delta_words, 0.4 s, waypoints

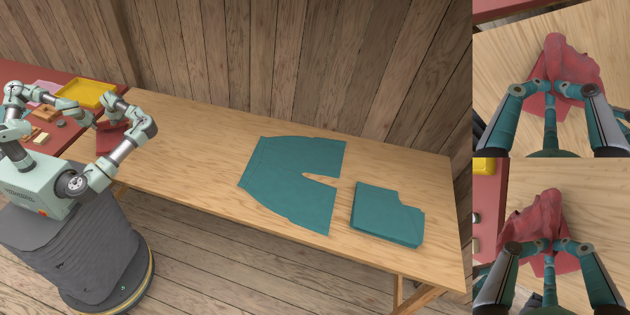R -704 1074 1287, -25 88 41, 68 46 -57, 5, tips 0 -12 144, 6 5 142, -12 3 144. L -828 1075 1248, -4 88 48, 22 -46 86, 4, tips 0 12 144, 8 -3 142, -6 -6 143. Base. Camera 1226, -2 74 67, 100 3 0

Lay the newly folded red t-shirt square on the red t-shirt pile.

R right 15 down 44 near 58 tipnear 6 tipright 2 open 15t500523485i477486480m531486476 L right 15 down 43 near 59 tipnear 6 tipright 2 open 13t500478487i474512480m523515479 B500500500
